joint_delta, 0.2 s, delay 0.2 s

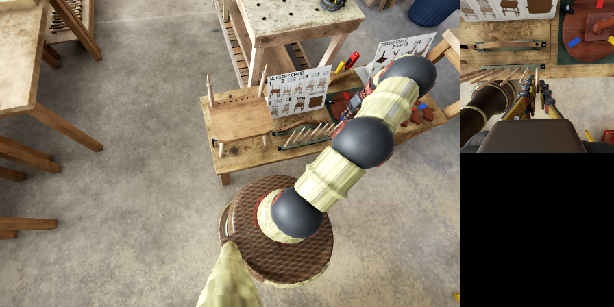R joints 54 53 25 59 0 43 -55, 457 -584 283, 0 1 -100, 1 -100 -1, 7. Torso joints 330. Base. Camera 33 169 1236, 35 -8 -93, -23 -97 0

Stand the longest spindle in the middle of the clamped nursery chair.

R491438484525499553510501 B500500500
